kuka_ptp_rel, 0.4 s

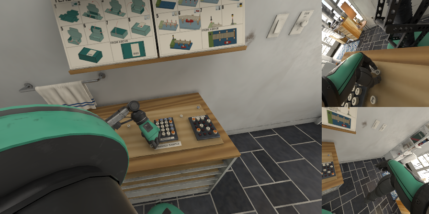R joints 130 29 -71 89 -96 106 -122, 482 -73 1281, 0 0 -100, 100 0 0, 96, tips 15 -12 123, 21 106 124, 4 106 125, -13 107 122, -28 104 102. L joints -22 44 25 117 87 -94 -86, 285 336 775, 0 0 -100, 3 100 0, 12, tips 15 -28 124, 15 -66 125, 6 -43 74, -10 -40 66, -21 -39 59. Torso joints 224. Base. Head 43 34. Camera 129 60 1283, 51 56 -65, 67 -73 -10

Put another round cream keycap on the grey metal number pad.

R: PTP_REL {A1 0.02, A2 -0.05, A3 0.00, A4 -0.04, A5 0.00, A6 0.01, A7 0.00}
L: PTP_REL {A1 -0.15, A2 0.01, A3 0.34, A4 0.16, A5 0.17, A6 -0.18, A7 0.05}
L: GRIP(5.6)
L: SET_thumb({thumb_x -0.2, thumb_y -3.6, thumb_z -0.1})
L: SET_index({index_x 1.1, index_y 6.5, index_z 0.0})
